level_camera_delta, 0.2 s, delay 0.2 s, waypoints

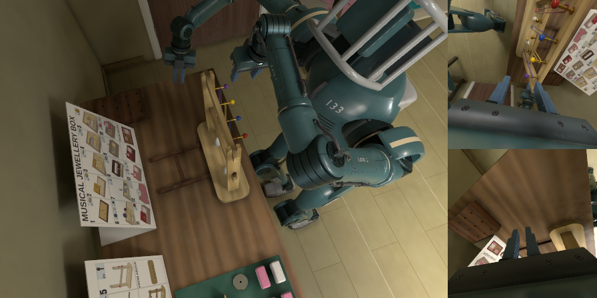R -187 951 760, -17 95 -26, 98 17 -3, 14. L 45 684 559, -25 95 19, -93 -18 -33, 50. Base. Camera 1097, -1 90 44, 100 2 0

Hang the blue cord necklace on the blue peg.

R499500499501499500500 L499500499501501500500 B478487500
